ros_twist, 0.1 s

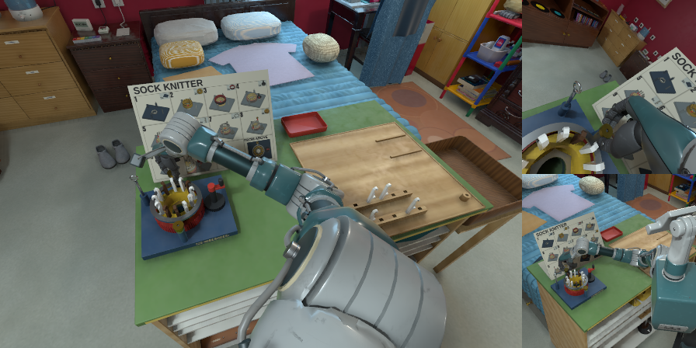R 568 -380 97, 1 0 -100, 96 -26 1, 22, tips 15 27 125, 24 64 126, 6 64 126, -10 40 66, -21 39 60. Base. Head -60 48. Camera 92 -73 647, 34 -58 -74, -87 -50 0

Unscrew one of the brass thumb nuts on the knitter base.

twist: {linear: {x: 0.000, y: 0.000, z: 0.000}, angular: {x: 0.00, y: 0.00, z: 0.00}}
gripper: {position: 0.006}
thumb: {thumb_x: 0.009, thumb_y: 0.101, thumb_z: -0.024}
index: {index_x: 0.000, index_y: 0.000, index_z: 0.000}
middle: {middle_x: 0.000, middle_y: 0.000, middle_z: 0.000}
ring: {ring_x: 0.000, ring_y: 0.010, ring_z: -0.012}
little: {little_x: 0.000, little_y: 0.000, little_z: 0.000}
cmd_vel: {linear: {x: 0.000, y: 0.000}, angular: {z: 0.00}}
head: {pan: 0.00, tilt: 0.00}
